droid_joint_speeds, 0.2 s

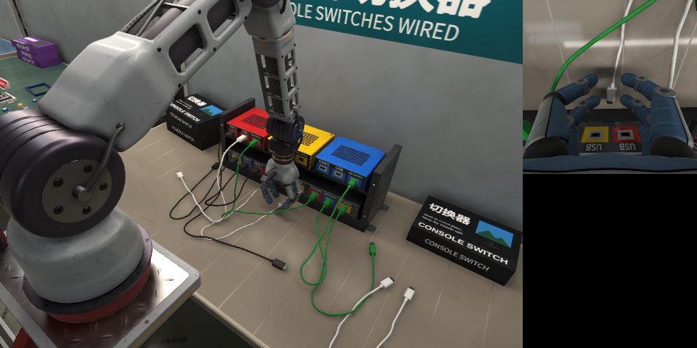R joints 1 58 105 0 17 -90, 708 -11 837, 0 0 -100, 1 100 0, 32, tips 19 -24 146, 18 24 146, -18 24 146, -18 -23 146. Torso joints 564. Base. Camera 66 -386 1481, 66 46 -59, 58 -81 2

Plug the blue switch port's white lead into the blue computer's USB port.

[0.00, 0.13, -0.06, 0.00, -0.07, 0.00, 0.75, 0.000, 0.000, 0.000, 0.000, 0.000, 0.000, 0.000, 0.000, 0.000, 0.000, 0.000, 0.000, 0.000, 0.000, 0.000, 0.00]
